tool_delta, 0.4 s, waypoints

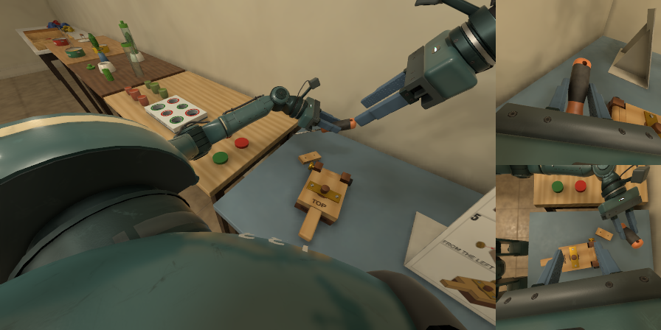R 229 164 291, -39 85 35, 52 -10 85, 54. L 289 317 460, 92 29 -26, -29 6 -95, 33. Base. Head 42 48. Camera 466, 0 74 67, 100 0 0

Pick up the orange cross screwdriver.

R557528442495492486504 L597587430486554512486 B500500500
